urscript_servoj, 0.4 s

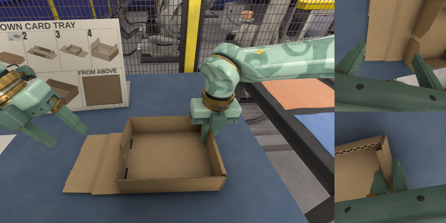R joints 132 30 -115 101 -99 87 41, 561 -133 30, 1 0 -100, -2 -100 0, 9. L joints 87 54 -45 113 -120 121 15, 517 209 106, 0 -43 -90, -2 -90 43, 81. Torso joints 125. Base. Head -3 40. Camera 259 -4 382, 77 -4 -64, -5 -100 0
servoj([2.3106, 0.5177, -2.0094, 1.7633, -1.7361, 1.5164, 0.7143]) # right
rq_move(234) # right
servoj([1.5238, 0.9384, -0.7877, 1.9637, -2.0932, 2.1133, 0.2598]) # left
rq_move(67) # left
set_torso([0.125])
set_base([0.000, 0.000, 0.0000])
set_head([-0.0516, 0.6968])

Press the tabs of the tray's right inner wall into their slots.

servoj([2.3154, 0.5165, -2.0073, 1.7598, -1.7318, 1.5226, 0.7086]) # right
rq_move(241) # right
servoj([1.5217, 0.9386, -0.7880, 1.9635, -2.0936, 2.1116, 0.2595]) # left
set_base([0.000, 0.000, -0.0001])
